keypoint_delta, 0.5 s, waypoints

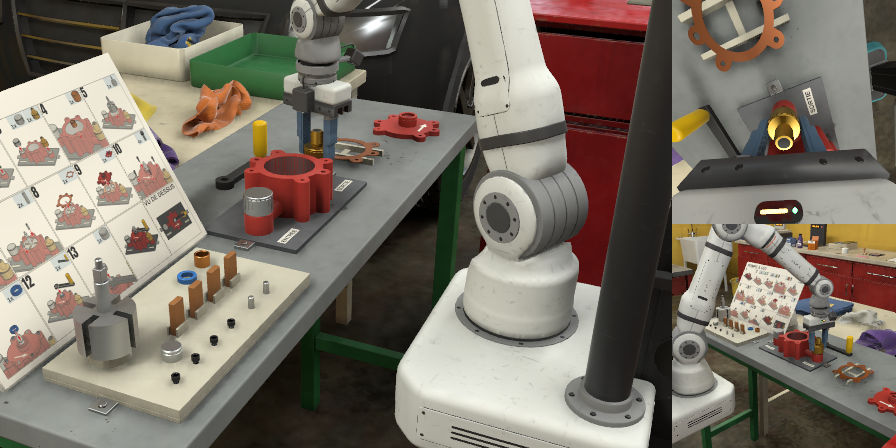R -25 509 1329, 0 100 0, 77 0 -63, 43. Camera 558, 1 44 90, 100 -1 0

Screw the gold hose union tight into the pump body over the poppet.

R500500500563501512437501489
